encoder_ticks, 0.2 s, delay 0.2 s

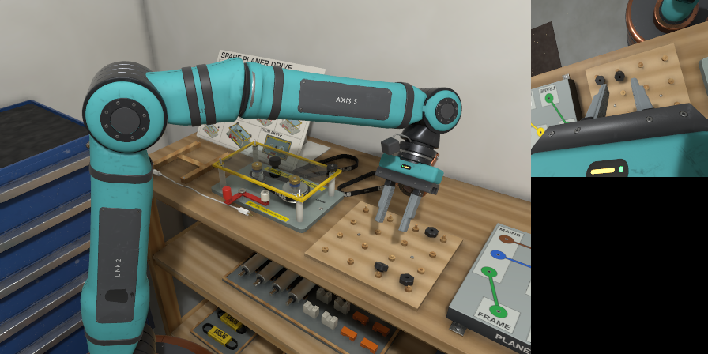R joints 49 8 95 -19 103 -33, 388 -484 110, -52 11 -85, 26 97 -3, 39. Camera -297 -589 612, 75 42 -51, 46 -89 -5
2605,2139,3129,1832,3217,1668,39

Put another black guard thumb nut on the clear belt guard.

2615,2143,3194,1824,3154,1649,39
